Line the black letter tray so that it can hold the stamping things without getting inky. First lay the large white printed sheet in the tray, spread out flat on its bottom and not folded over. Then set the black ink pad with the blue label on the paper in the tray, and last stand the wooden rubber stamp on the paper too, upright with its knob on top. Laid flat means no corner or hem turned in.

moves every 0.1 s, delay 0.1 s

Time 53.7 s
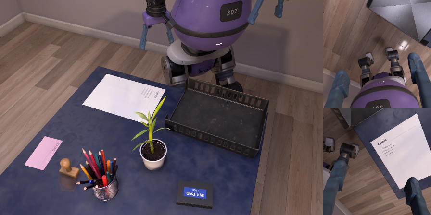C548 R498648456500600500408500461100e443565508 L592623457500600500408500462100e655577505

hold
R499500499
R497502497500502499500
R493506494499506499500e496506502
R487510490499510498500e493510502
R482514488499513498500e491513503
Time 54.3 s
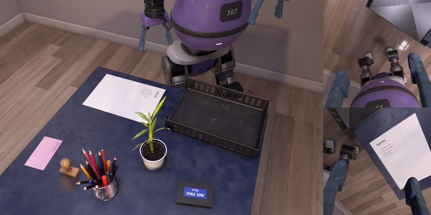C548 R496650455501600499406501467100e441567508 L592623457500600500408500462100e655577505

R478518486498515498500e490517503
R475524485499516498500e489520503
R472529486499518498500e490522502
R471533488500519499500e490523501
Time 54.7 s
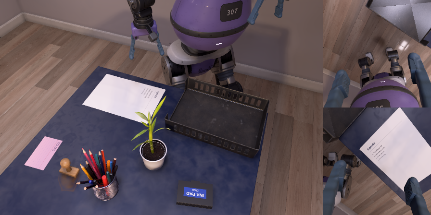C548 R485659448505600497401505490100e437576509 L592623457500600500408500462100e655577505

R471536492500518500500e491524500
R472539495501517500500e492524499
R474540497501515501500e494523497
R476539499501513502500e496521496
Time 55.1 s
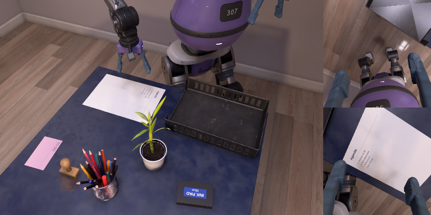C548 R473676445505600497402506518100e433587509 L592622457500600500408500462100e655577505

R480535501502511503500e497519495
R484530503502509503500e498516495
R487525503501507502500e499512496
R490518502500505502500e499509498
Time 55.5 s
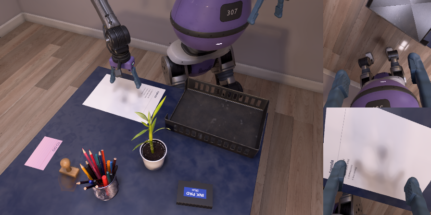C548 R464691446502600500406502533100e432594507 L592623456500600500408500462100e655577505

R494511502e499506500
R498505501500501501500e500503499
hold
hold
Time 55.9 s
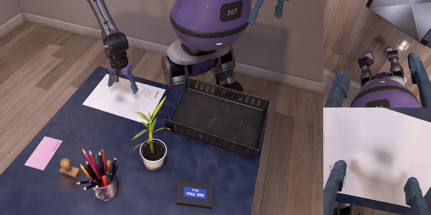C548 R462695446500600500407500537100e432596506 L592623457500600500408500462100e655577505

R500502500500500500460
R500505500500500500460
R501509501500500500460
R501512501500500500460
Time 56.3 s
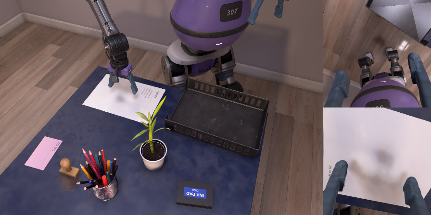C548 R462696446500600500407500537076e432596505 L592623457500600500408500462100e655577505

R501513500500500500479
R501512500
R500510500
R500507500
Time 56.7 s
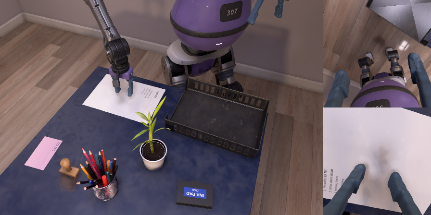C548 R463702447500600500407500537041e433599503 L592623456500600500408500462100e655577505

hold
R500501500
R500500500
hold
hold
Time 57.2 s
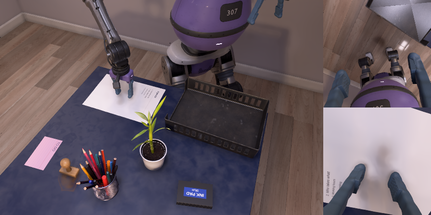C548 R463703447500600500407500537041e433599503 L592623457500600500408500462100e655577505

R501503498
R501505497
R501504497
R500502498
R500501499
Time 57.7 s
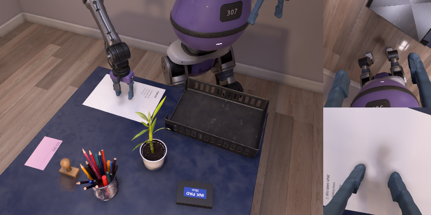C548 R463705446500600500407500537041e433600501 L592623456500600500408500462100e655577505

R500502500
hold
R500501500
R500502500
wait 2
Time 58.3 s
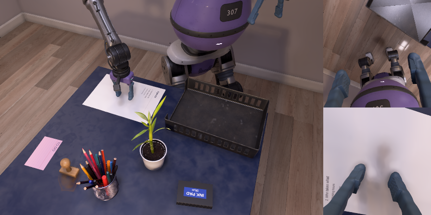C548 R463705445500600500407500537041e433601501 L592623457500600500408500462100e655577505

R500503500500500500490
R500504500500500500490
R500504500500500500490
R500504501501500500490
R500505501501500500490
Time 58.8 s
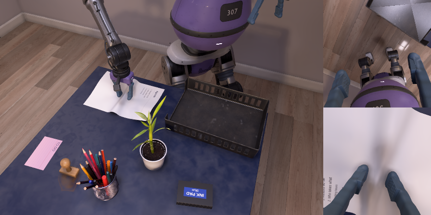C548 R463705445500600500407500537032e433601501 L592623457500600500408500462100e655577505

R500505501500500500490
R500505501500500500490
R500505501500500500490
R500505501501500500490
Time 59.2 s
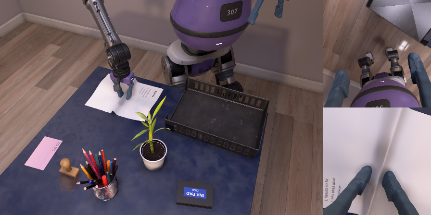C548 R463706445500600499407500537012e433601501 L592623457500600500408500462100e655577505

R500504501501500500494
R500504501500500500495
hold
hold
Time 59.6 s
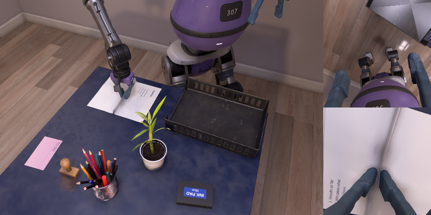C548 R463706445500600499407500537002e433601501 L592623457500600500408500462100e655577505

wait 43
R499500500
R499495501
R500487500
R500479500
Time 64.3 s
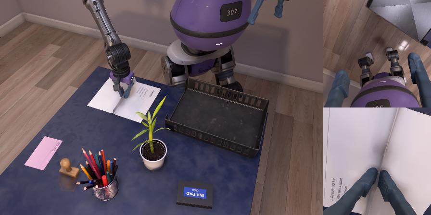C548 R463703445500600500407500537002e433600502 L592623456500600500408500462100e655577505

R500478500
R500483500
R499490500
R500496500
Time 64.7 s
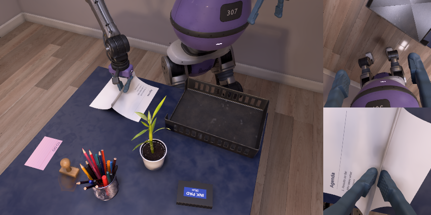C548 R463696446500600500407500537002e432596505 L592623457500600500408500462100e655577505

hold
hold
R500492500
R500483500
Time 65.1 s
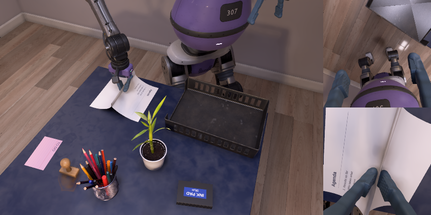C548 R463694446500600500407500537002e432596506 L592623456500600500408500462100e655577505

R500471500
R500460499
R500453500
R502449500
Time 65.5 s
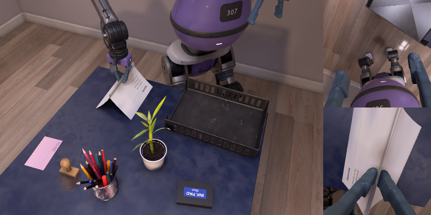C548 R463678445500600499407500537002e432590512 L592623457500600500408500462100e655577505

R508452498e498498511
R516457495
R527466490
R537475487
